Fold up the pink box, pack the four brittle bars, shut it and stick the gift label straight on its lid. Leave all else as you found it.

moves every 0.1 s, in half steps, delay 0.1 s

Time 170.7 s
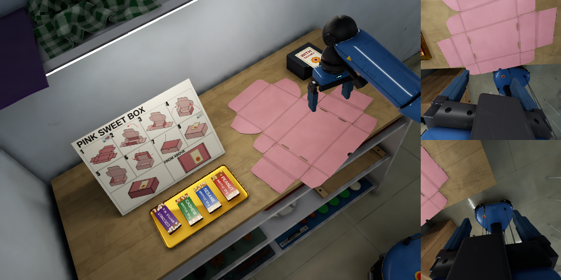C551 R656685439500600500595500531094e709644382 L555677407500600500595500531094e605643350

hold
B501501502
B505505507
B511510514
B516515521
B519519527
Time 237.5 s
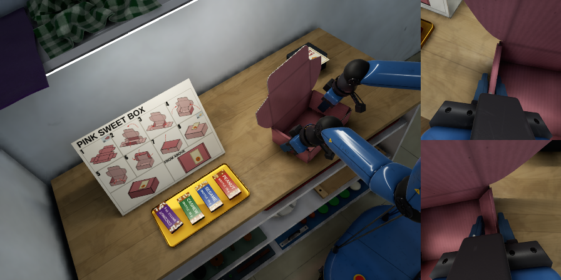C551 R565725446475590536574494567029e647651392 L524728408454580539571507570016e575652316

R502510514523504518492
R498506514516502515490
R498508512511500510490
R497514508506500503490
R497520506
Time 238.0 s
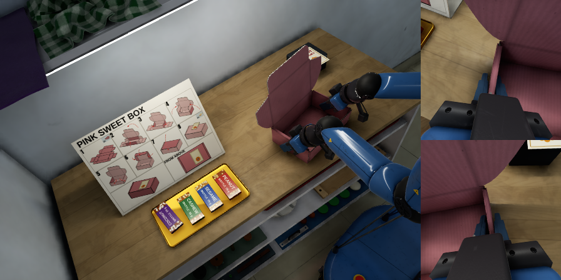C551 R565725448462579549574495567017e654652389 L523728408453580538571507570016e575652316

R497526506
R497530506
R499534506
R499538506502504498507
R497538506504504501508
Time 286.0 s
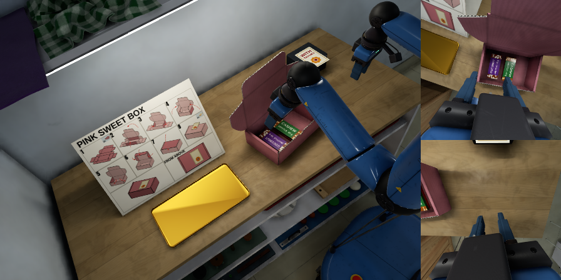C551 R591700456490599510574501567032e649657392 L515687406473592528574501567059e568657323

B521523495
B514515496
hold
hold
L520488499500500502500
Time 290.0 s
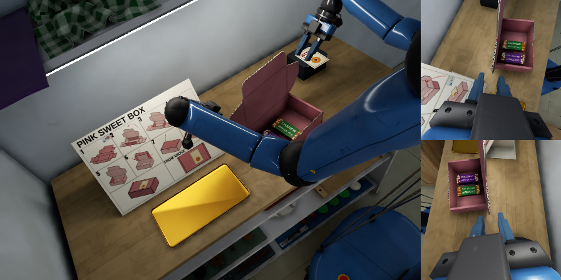C551 R547685470447579468434486574032e620648421 L477685409537579548566514426031e523646339

R491518491493500495500 L515520508493500493500
R482538483486500488492 L527540519486500486493
R477544480486500486500 L529544523484502485500
R477540482488500488482 L523542522487500490483
R480534483 L520534517493500495500
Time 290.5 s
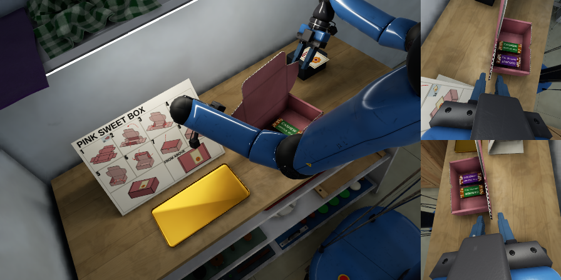C551 R543693466454580461434498575025e616647423 L482693413545580541566501425017e522645342

R488522488 L515522508
R495510491 L508508503
L504502499
R502500498500500500500
R500500500500500500486 L500500500500500500486
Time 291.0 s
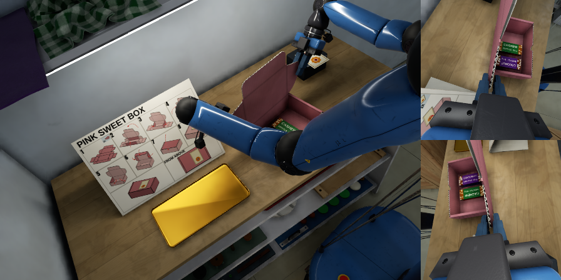C551 R541697464455580460434501575014e614646424 L485697414546580539566499425014e522644344

hold
hold
L500498500
hold
hold
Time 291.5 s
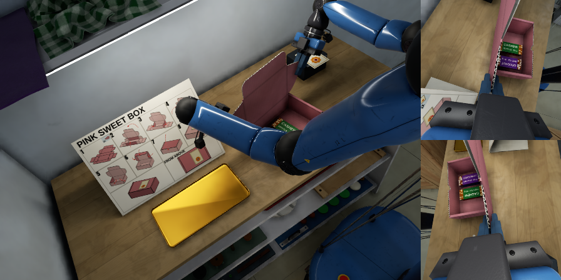C551 R540697464455580460434501575006e614646424 L485697415546580539566499425006e522644344

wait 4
R502498500 L502496498
hold
hold
hold
R508500491505520505500 L508500491506480503500
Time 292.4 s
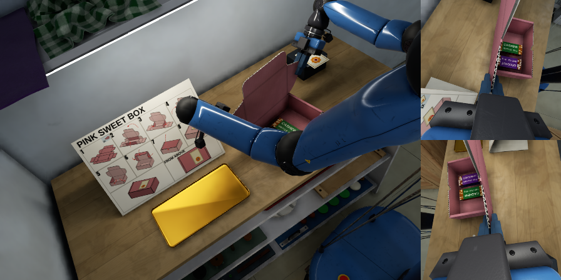C551 R541697464455580460434501575006e614646424 L485697415546580539566499425006e522644344

R515500482509540509500 L517500484511460508500
R519500471508552511500 L526500478513448508500
R517502468508560513500 L530500478513440506500
R514504466506566515500 L531502483515434505500
R510506465504570515500 L532506489516430503500
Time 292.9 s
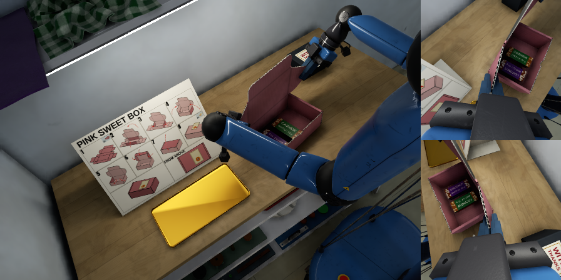C551 R544698459436576490473490596006e628655404 L490697410518577561592509461006e541654330

R503508466502572514500 L533508493516428501500
R499508469499570516500 L533506497514430498500
R496506473499560516500 L528504500515440496500
R496504477498550514500 L522504503513450496500
R493504479498548512500 L519506505511452496500
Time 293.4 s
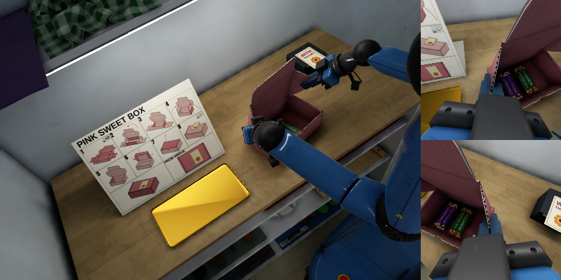C551 R545699450434567533536490593006e646657383 L498699408476568569596509525006e566657310

R491506480496546512500 L519504507511454496500
R489504482496544512500 L519502507511456496500
R490504484496542512500 L517502507513458496500
R492506487500538514500 L517504507514462498500
R498510488507528519500 L514508502519472505500
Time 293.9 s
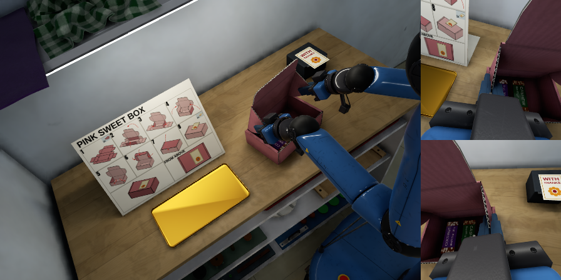C551 R543700446446562557572499569006e650657384 L503700410450562560577501564006e567656303

R504514488515516521500 L511512496522484512500
R508516491519506521500 L509516491524494516500
R508518491519502519500 L508516491521498518500
R507518493520500517500 L508518491520500517500
R507518495520500515500 L506516491518502517500
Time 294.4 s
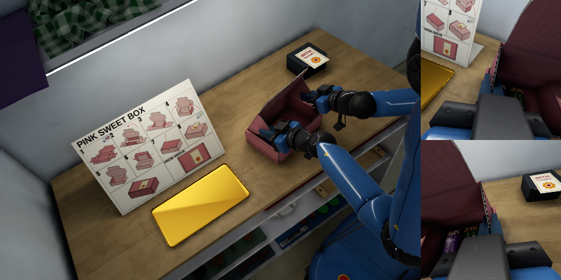C551 R544704443442540571579504562006e652656386 L506704409436541565570497571006e566655298

R507516497518498513500 L503516492516504517500
R506516499518494511500 L501516494513504518500
R506516499518494511500 L501516494514504516500
R504510499511498506500 L503510496509504509500
R502504498504500501500
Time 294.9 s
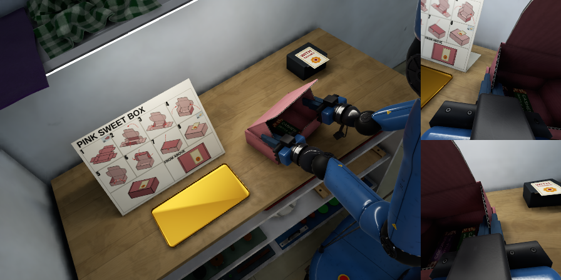C551 R545709442435520574576502566006e651656386 L507708407434520573574498567006e565655299

hold
R502500500500500500500
hold
L500500500500500500515
L500500500500500500510
R500500500
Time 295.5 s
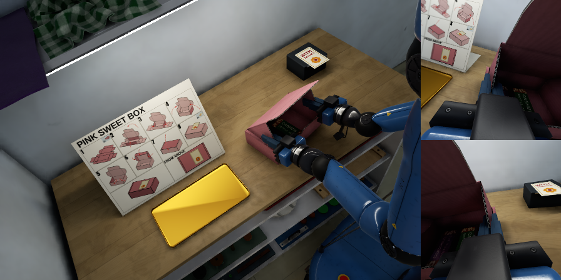C551 R545709442435519574575501566006e651657386 L507708407434519573574498567006e565655299

hold
L502500498
L515494482
L530490464
L537488457
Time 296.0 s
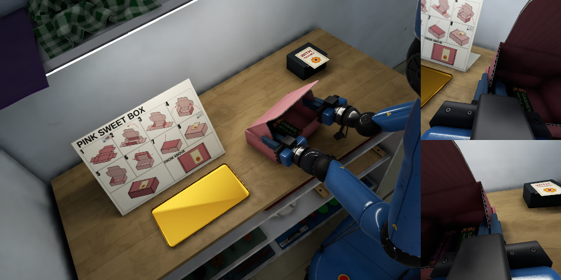C551 R545709442435519574575501566006e651657386 L508708406434520573574498567016e565655297

L541484458498500502509
L547460469487508506500
L554434480476518510519
L554424490470522513500
L547426497468524513500
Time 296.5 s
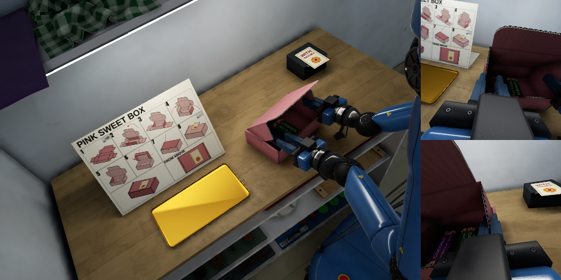C551 R545709442435519574575501566006e651657386 L521699396438525575578508562031e562650280

L540428504468524513511
L530434513467522515500
L519442519468522513500
L512446526470524513512
L503452533467524515500
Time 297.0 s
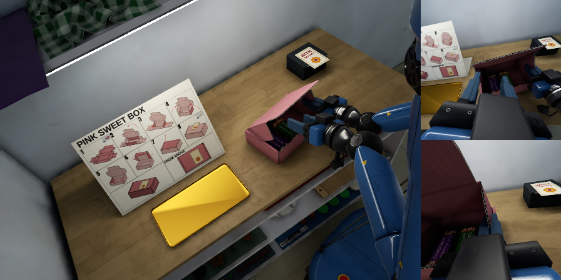C551 R545709442435519574575501566006e651657386 L531680398451542576586534537046e560646274

L496454540465524515500
L491456545461526514511
L488458553457530515500
L485466554455532517500
L484478550454534519500
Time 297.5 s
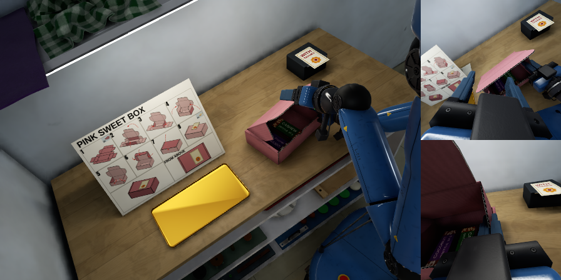C551 R545709442435519574575501566006e651657386 L530667409462562569585552500069e563654293

L485492542454532519500
L488504535454532519500
L493514531452532519500
L494524527454530519500
L495522517465524515500
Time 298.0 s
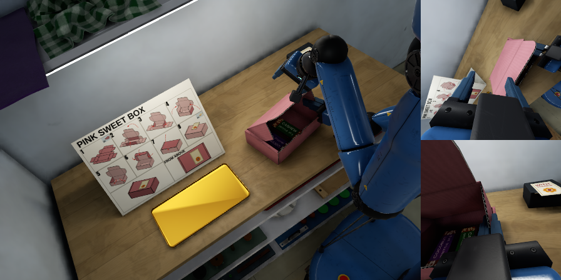C551 R545709442435519574575501566006e651656386 L526666421468582547567555450069e558657325

hold
L500500500496502501500
hold
hold
L512526488495498493500
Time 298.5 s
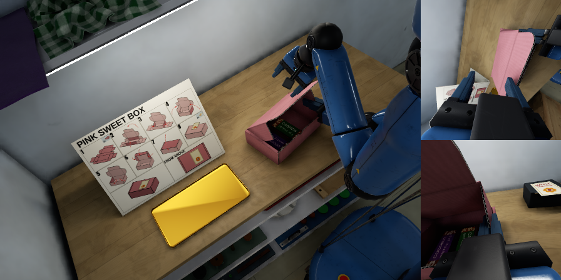C551 R546709442435519574575501566006e651657386 L526668423467587537557550435069e557656332

L522548477488498486500
L519548481484498485500
L512542488482500485500
L507538493482500483500
L503538496484500485500
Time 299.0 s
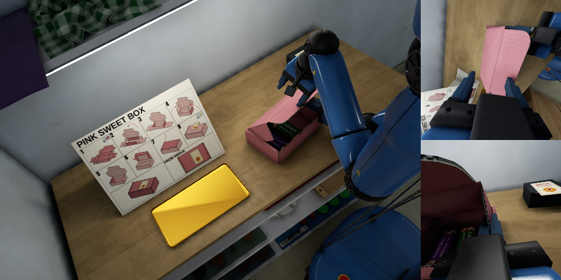C551 R546709442435519574575501566006e651657386 L529678419476593527562536430068e557656332

L502538500487500490500
L500538500493500493500
L497534504
L495532505
L492530509
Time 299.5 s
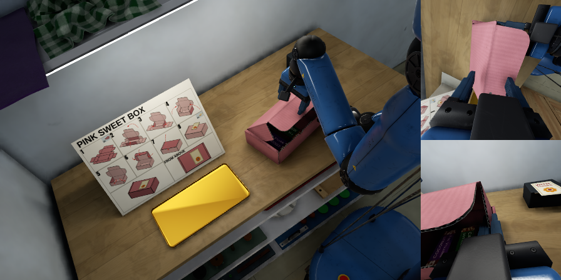C551 R545709442435519574575501566006e651657386 L530687419486598517565522427069e555655335

L490528511502498500493
L490524511
L490524513500500500483
L490520511
L492514511502500502487
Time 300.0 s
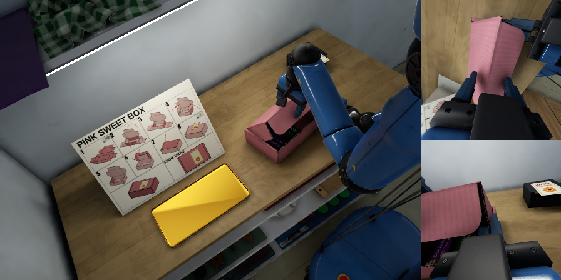C551 R545709442436519574576501565006e651657386 L528695421486598516565521427054e555655336

L495514507
L498516502
hold
hold
hold
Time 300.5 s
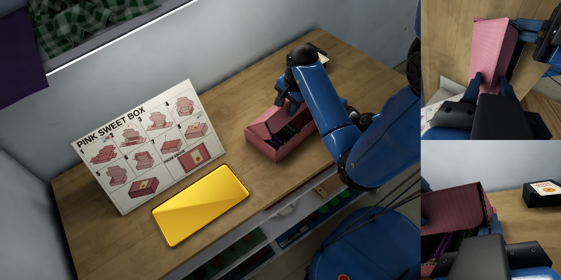C551 R546709442436519574576501565006e651657386 L527696423485597517565523427043e555655337

R498498498500500500514
R498498498500500500510
hold
hold
hold
hold
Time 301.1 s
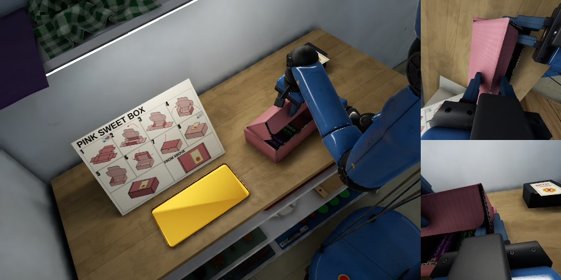C551 R545709442436519574576501565016e651657386 L527696423485597517565523427043e555655337

R505498497
R527492472
R551484449500498500506 L498508500502498500500
R565476472 L503516494509498508500
R569474511500500500514 L508524489516498515500
